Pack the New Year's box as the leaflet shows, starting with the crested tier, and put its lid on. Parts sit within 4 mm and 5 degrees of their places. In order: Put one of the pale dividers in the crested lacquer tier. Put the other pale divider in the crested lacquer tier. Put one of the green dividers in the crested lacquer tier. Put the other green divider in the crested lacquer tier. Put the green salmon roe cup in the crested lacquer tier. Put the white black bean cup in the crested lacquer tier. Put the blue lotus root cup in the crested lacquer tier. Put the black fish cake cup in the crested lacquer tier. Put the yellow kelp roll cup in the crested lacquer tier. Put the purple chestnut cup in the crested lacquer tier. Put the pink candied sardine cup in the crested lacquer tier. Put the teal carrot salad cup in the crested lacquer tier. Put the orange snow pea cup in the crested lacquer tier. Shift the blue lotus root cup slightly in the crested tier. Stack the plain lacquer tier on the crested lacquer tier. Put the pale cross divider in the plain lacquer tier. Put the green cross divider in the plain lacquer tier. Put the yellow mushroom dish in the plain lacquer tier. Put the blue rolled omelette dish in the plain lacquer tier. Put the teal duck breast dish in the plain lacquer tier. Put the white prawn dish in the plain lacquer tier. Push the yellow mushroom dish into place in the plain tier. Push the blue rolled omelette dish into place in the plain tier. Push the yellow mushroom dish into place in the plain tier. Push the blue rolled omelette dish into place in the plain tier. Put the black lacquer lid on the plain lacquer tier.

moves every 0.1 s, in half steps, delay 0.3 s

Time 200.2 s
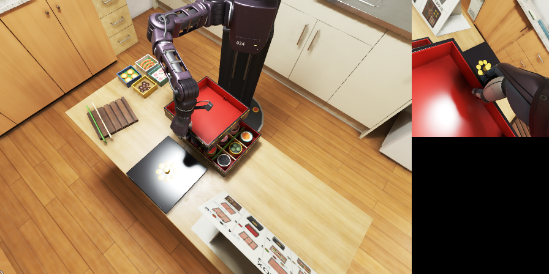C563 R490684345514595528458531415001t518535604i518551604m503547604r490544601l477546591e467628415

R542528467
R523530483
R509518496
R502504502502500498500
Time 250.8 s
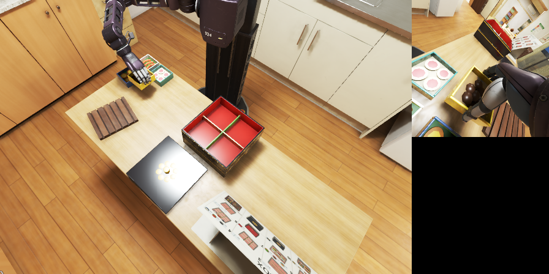C563 R427695430500600500577500436080t513490603i518590603m503589605r489589602l477583588e405649509

B485530478
B480541471
B476549466
Rr500495501 B474553462
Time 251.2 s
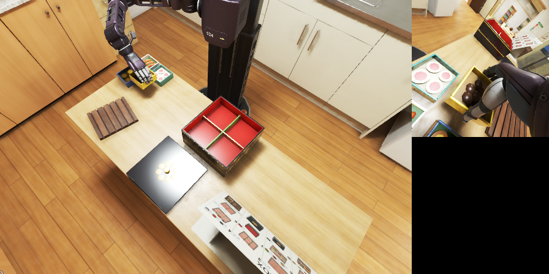C563 R432696433500600500574500433080t512489603i518590603m503589605r490589602l477583588e414649513

B474554461
B474553461
B476549464
B480542469
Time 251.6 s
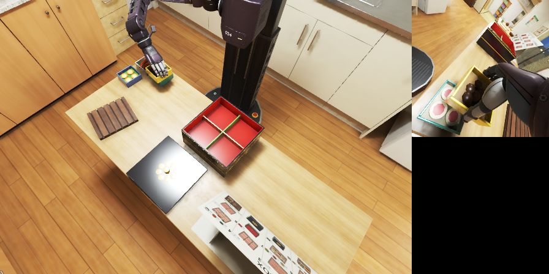C563 R452695443500600500566500425080t512489603i518590603m504589605r490589602l477583588e441649524

B485532477
B490520486
hold
hold
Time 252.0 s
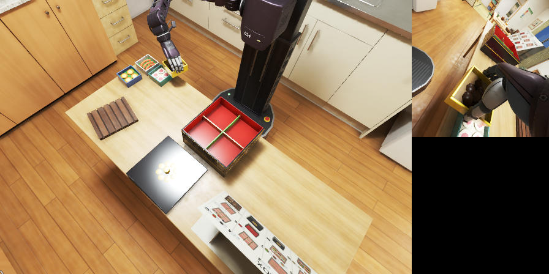C563 R469695450500600500559500419080t512489603i518590603m504589605r490589602l477583588e465649531

hold
hold
hold
hold
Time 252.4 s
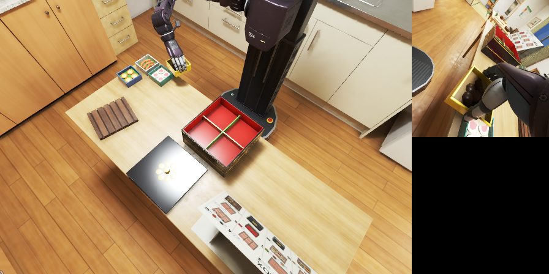C563 R469696450500600500558500419080t512489603i518590603m504589605r490589602l477583588e468649532

hold
hold
R513492485
R528484466500498500500t500520503
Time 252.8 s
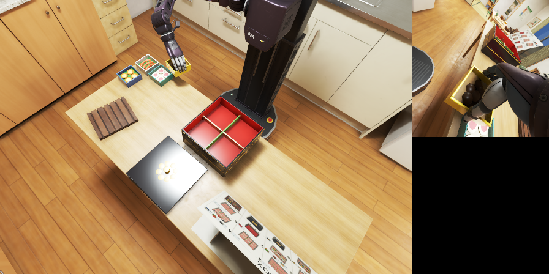C563 R470695450500600500558500419080t512489603i518590603m504589605r490589602l477583588e468649532

R546476444500496500500
R556472427500494500500
R563466418500494500500
R568464414500494500500
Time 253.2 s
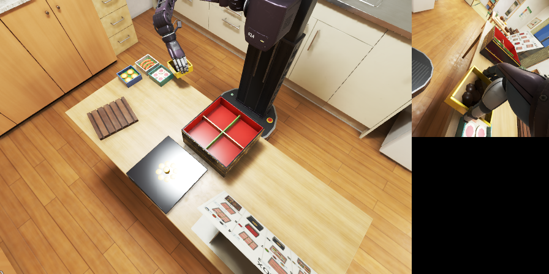C563 R474693444500600500559500420080t512489603i518590603m504589605r490589602l477583588e466649526

R568464414500494500500e486484403
R568464414500494500500
R568464413500494500500
R570464412500494500500
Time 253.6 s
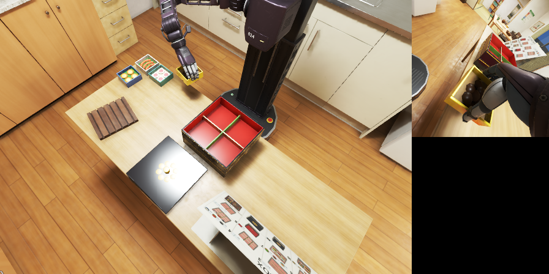C563 R488686427500600501563500422080t513489603i518590603m504589605r490589602l477583588e462648508

R570464412500494500500
R568464414500494500500t498519503r500494501e522476399
R568464414498494500500e530472400
R568464414498494500500e537472404
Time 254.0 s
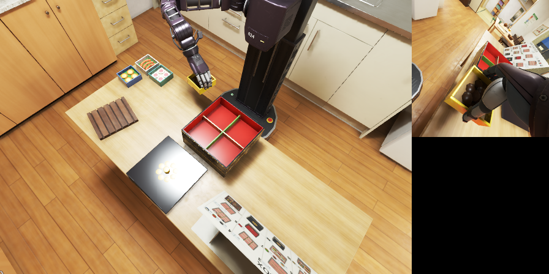C563 R502679408500600502566501425080t513489603i518590603m504589605r490589602l477583588e464644485

R570464414498494500500
R568464414500494502500
R570464414500494500500
R568464414498494500500
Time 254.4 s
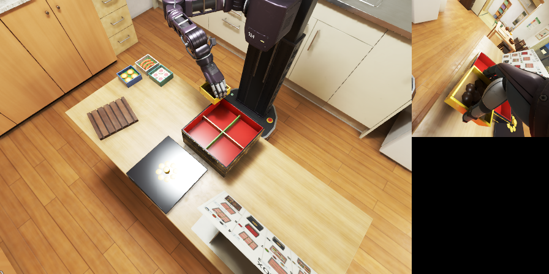C563 R516672390500600501570501428080t513489603i518590603m504589605r490589602l477583588e472639464

R567472417498494500500
R567482417498494500500e586482423
R560506424500496500500e584488434
R552530434498496500500e575500448
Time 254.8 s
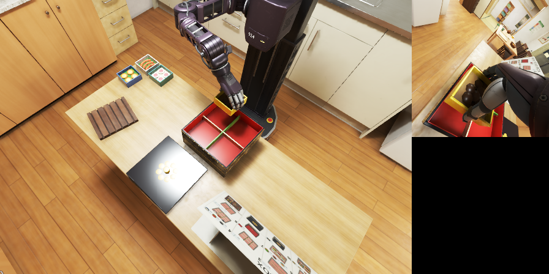C563 R530665373500600502573501431080t513489603i518590603m504589605r490589602l477583588e487635446

R535554454e552522463
R519564474498498500500e528536478
R508562488e512534487
R503548495
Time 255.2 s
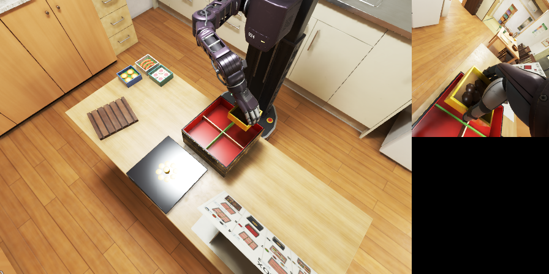C563 R541671359500600502575502434080t513489603i518590603m504589605r490589602l477583588e503635434

R502526500
hold
hold
hold
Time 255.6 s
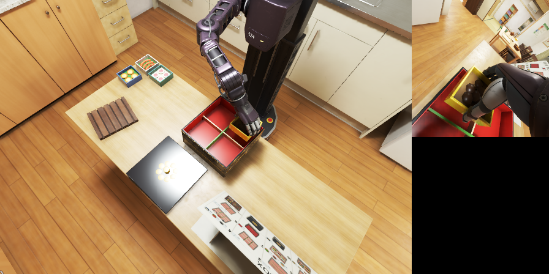C563 R542681357500600502575501434080t513489603i518590603m504589605r490589602l477583588e504641433

hold
Rt497519503r500493502
R501498504
hold
R501498504
Rm500492500r501494501
hold
